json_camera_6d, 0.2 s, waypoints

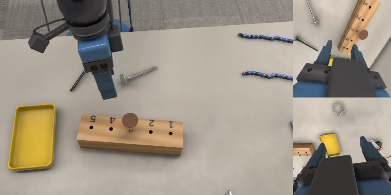R -323 93 481, -1 51 86, -100 8 -6, 94. L -77 -32 597, 13 66 74, 17 72 -67, 54. Camera 636, 1 -51 -86
{"right": {"position": [-0.323, 0.093, 0.481], "rotation": [0.096, 0.859, -0.503, -0.995, 0.078, -0.057], "gripper": 0.094}, "left": {"position": [-0.077, -0.032, 0.597], "rotation": [0.978, -0.207, 0.018, 0.165, 0.724, -0.670], "gripper": 0.054}}

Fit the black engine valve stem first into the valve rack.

{"right": {"position": [-0.323, 0.093, 0.481], "rotation": [0.096, 0.859, -0.503, -0.995, 0.078, -0.057], "gripper": 0.094}, "left": {"position": [-0.086, -0.051, 0.620], "rotation": [0.959, -0.227, 0.172, 0.282, 0.685, -0.672], "gripper": 0.054}}
